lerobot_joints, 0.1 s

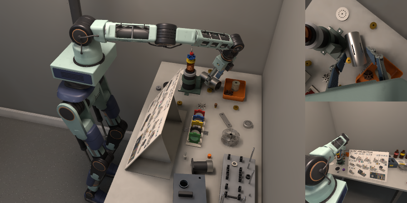R joints -4 85 53 39 -38 80 -116, 598 280 56, -29 18 -94, 54 84 0, 76. Torso joints 427. Base. Camera 697 -1123 1109, -22 71 -66, 95 30 0
{"j1.pos": -4.1, "j2.pos": 85.2, "j3.pos": 52.8, "j4.pos": 39.0, "j5.pos": -37.9, "j6.pos": 79.8, "j7.pos": -116.2, "grip.pos": 55, "t1.pos": 427.4, "forward.pos": 0.0, "left.pos": 0.0, "turn_left.pos": 0.0}

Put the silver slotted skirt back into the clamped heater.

{"j1.pos": -4.0, "j2.pos": 85.6, "j3.pos": 52.5, "j4.pos": 39.8, "j5.pos": -38.0, "j6.pos": 78.6, "j7.pos": -116.0, "grip.pos": 55, "t1.pos": 427.4, "forward.pos": 0.1, "left.pos": 0.2, "turn_left.pos": 0.0}
